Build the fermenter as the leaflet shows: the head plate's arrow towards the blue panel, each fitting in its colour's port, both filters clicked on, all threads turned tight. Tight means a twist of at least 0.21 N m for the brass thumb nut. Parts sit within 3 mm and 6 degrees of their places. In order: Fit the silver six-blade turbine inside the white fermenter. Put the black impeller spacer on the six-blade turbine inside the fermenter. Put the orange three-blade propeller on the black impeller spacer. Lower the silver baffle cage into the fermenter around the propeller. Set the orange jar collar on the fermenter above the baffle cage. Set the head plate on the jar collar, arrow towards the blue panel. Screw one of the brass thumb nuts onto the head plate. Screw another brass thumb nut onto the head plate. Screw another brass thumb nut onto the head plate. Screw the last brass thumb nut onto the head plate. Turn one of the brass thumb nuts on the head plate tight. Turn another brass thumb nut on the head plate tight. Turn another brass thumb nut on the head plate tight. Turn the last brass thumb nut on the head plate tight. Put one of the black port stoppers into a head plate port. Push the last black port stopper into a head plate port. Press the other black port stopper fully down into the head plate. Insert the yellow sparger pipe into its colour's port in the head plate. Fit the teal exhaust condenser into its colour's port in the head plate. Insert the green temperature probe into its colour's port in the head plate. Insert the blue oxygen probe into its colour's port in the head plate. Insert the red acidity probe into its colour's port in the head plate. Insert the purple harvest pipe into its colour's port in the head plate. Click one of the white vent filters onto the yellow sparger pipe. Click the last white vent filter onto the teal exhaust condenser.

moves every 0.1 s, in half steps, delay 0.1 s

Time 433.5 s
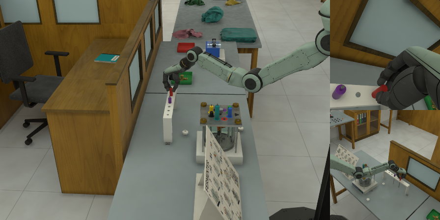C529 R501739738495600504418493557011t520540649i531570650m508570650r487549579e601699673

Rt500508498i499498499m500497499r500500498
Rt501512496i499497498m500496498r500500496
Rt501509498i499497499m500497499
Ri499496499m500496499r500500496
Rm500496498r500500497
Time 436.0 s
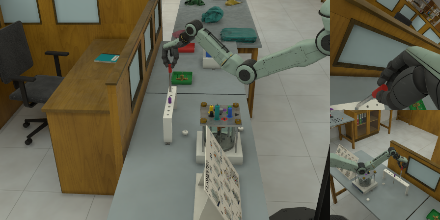C529 R500700734494600505426492566008t520542648i530570650m508569649r487552568e593689675

R482440449500538497500
R482440446500538497500
R481440445500538500500
R481442445500538500500
R481442445502538499500
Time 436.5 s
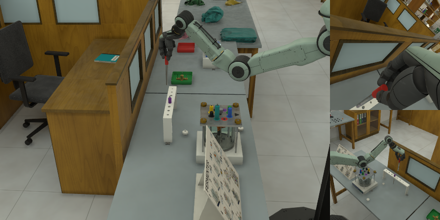C529 R496684721496600506454493588008t520542648i530570650m508569649r487552568e582680665

R481442445502538499500
R483442444500536500500
R483442444499536498500
R481442445500538497500
R481442445502538499500
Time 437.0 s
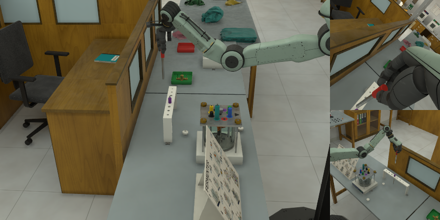C529 R491668705499600507488493599008t520542648i530570650m508569649r487552568e570663654

R482448449500534500500
R487456458500528500500
R492468473500518500500
hold
hold
